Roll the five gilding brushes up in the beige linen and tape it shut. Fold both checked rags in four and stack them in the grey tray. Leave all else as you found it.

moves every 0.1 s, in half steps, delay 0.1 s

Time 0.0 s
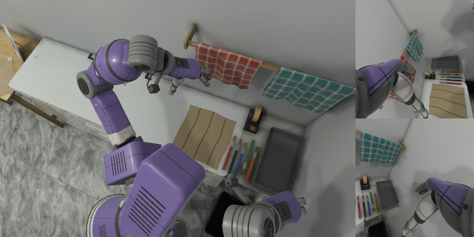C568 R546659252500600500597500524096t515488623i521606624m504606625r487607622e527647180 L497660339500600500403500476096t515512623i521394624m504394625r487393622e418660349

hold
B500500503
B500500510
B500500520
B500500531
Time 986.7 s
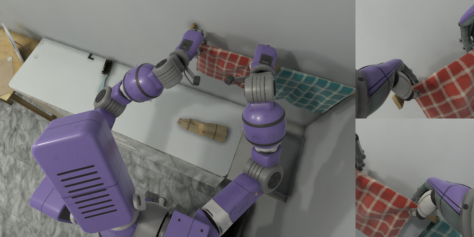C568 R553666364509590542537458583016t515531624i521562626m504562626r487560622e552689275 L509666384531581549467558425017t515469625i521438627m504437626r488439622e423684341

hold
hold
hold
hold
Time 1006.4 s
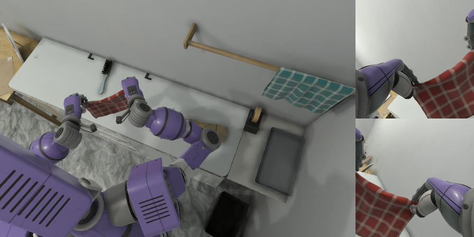C568 R431710369478586546475450583000t516540623i521554625m504554624r488556621e510722310 L383710354494586550525550417000t515460623i521445625m504445624r488451621e329713283

B500501506
B500501505
B500500504
B500500503
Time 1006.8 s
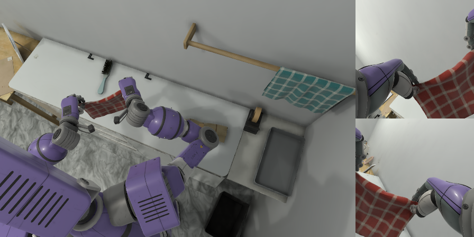C568 R428710369477586545473450582000t516540623i521554625m504554624r488556621e508722312 L381710353493586550526550417000t515460623i521445625m504445624r488451621e328713280

B500500502
hold
hold
hold
R493504509500496500500 L496504501500496500500
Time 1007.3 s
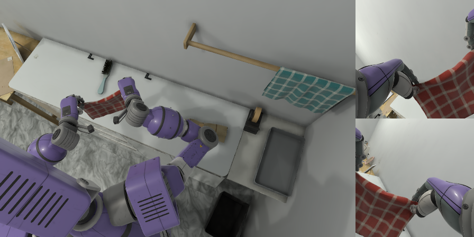C568 R428710369477586545473450582000t516540623i521554625m504554624r488556621e508722312 L381710353493586550527550418000t515460623i521445625m504445624r488451621e328713280

R485510519498494498500 L492510501498494498500
R477514528496490499500 L490516504495490497500
R470518536496486499500 L486518502495486497500
R468520538495484497500 L484520503496486499500
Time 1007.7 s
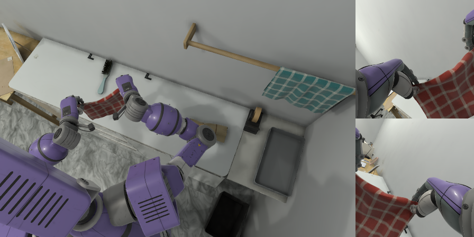C568 R423713375474588541466452581000t516540623i521554625m504554624r488556621e505722315 L378713354491588547534547419000t515460623i521445625m504445624r488451621e329714280

R468522538493484497500 L486522502494484499500
R466524538493484497500 L487524504493484497500
R466524538496484499500 L489524504493484497500
R466526536496482499500 L490524502493482497500
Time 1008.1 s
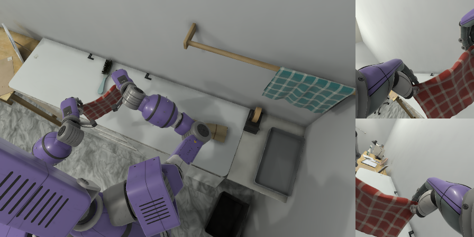C568 R415718383472590533455457579000t516540623i521554625m504554624r488556621e500721318 L375718354487590542544543421000t515460623i521445625m504445624r488451621e331716281

R468526536493482497500 L490528502493480497500
R467528534493482497500 L492530501493480497500
R467530530493480497500 L496530501495480497500
R466534526495482497500 L498532500495482497500e515510505
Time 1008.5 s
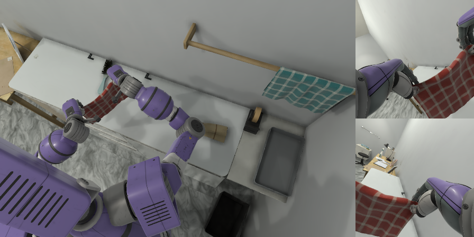C568 R408725390470592524443463573000t516540623i521554625m504554624r488556621e494720323 L373725354484592535557538427000t515460623i521445625m504445624r488451621e336719282

R468534526497484496500 L500534500495484497500e515510504
R468536526497484496500 L502536500497484496500e518514501
R470538524498484498500 L504538497497484496500e520516501
R469540522498482498500 L506542497495482497500
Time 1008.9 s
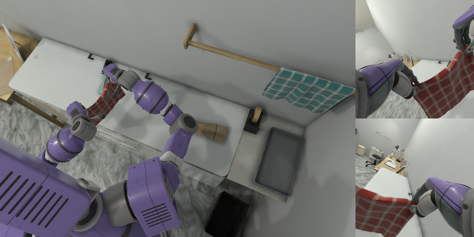C568 R401733395470594518433466566000t516540623i521554625m504554624r488556621e487718326 L374733354482594531567534434000t515460623i521445625m504445624r488451621e340722283

R472540517497482496500 L508542497495482497500
R478532514497486496500 L510532498497486496500e543540491
R485526509498490498500 L508526497498490498500e555556476
R493512505 L504516497e539540481
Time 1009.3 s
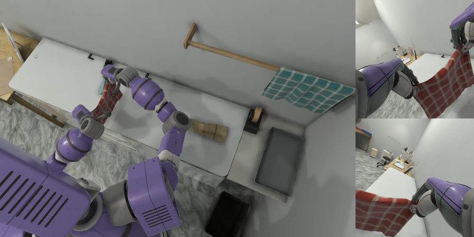C568 R395741398470595512425469559000t516540623i521554625m504554624r488556621e480718328 L375741353481595526574531441000t515460623i521445625m504445624r488451621e349731281

R500504500500498500500 L500504498500498500500
hold
R500500500
hold
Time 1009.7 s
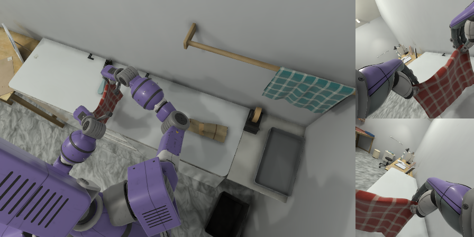C568 R395741398470595512425469558000t516540623i521554625m504554624r488556621e480718328 L375741353481595525575531441000t515460623i521445625m504445624r488451621e350732280

hold
hold
hold
hold
